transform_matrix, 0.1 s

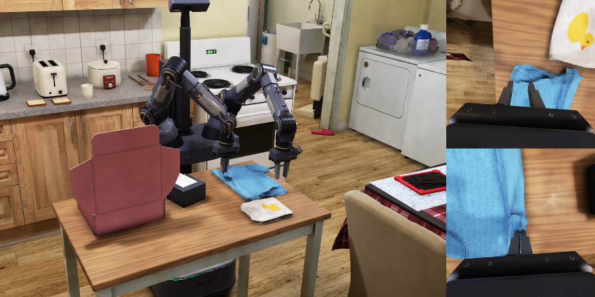R 402 -13 48, 0 -6 -100, 0 -100 6, 2. L 605 147 76, 0 -1 -100, 0 -100 1, 31. Base. Camera 2046 -980 943, -80 47 -38, 49 87 3
right matrix: 1.000 -0.001 0.001 0.402 -0.001 -0.998 -0.061 -0.013 0.001 0.061 -0.998 0.048; gripper: 0.002
left matrix: 1.000 -0.001 -0.003 0.605 -0.001 -1.000 -0.005 0.147 -0.003 0.005 -1.000 0.076; gripper: 0.031
base: 0.000 0.000 0.000

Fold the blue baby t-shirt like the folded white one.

right matrix: 1.000 -0.003 0.001 0.402 -0.002 -0.993 -0.122 -0.004 0.001 0.122 -0.993 0.056; gripper: 0.005
left matrix: 1.000 -0.001 -0.003 0.605 -0.001 -1.000 -0.006 0.147 -0.003 0.006 -1.000 0.076
